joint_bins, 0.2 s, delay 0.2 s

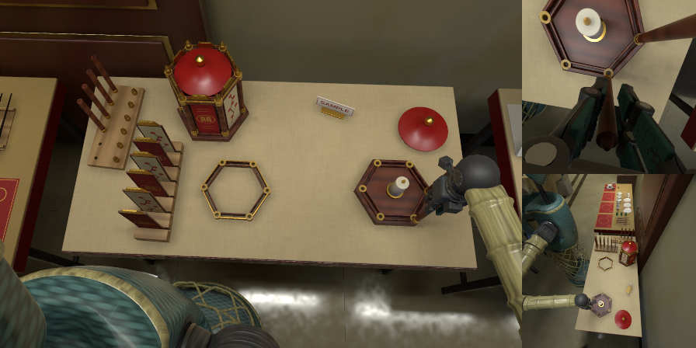R joints 121 94 48 111 83 79 15, 533 -635 196, 1 0 -100, 6 -100 0, 16. Torso joints 781. Base. Camera 156 -255 1252, 33 8 -94, 19 -98 -1

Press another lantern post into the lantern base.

127 128 126 126 128 125 127 0 128 128 128 128
